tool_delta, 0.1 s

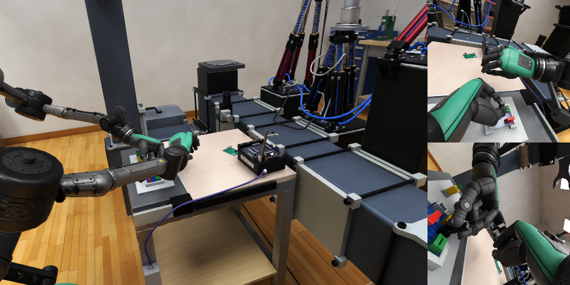R -93 406 805, 34 68 65, -29 -58 76, 3, tips 15 38 124, 21 56 125, 4 56 125, -12 56 122, -28 59 110. L -189 426 747, 26 64 -72, -92 -7 -40, 0, tips 19 -38 123, 17 -59 126, 7 -45 62, -10 -43 56, -22 -42 51. Base. Camera 1221, -1 42 91, 100 3 0

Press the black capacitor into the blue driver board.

R499500501500500500499t500500500i500500499m500500500r500501500l500500500 L492502507499499499500t498486495i503519493m500500500r500501501l500500500 B500500500
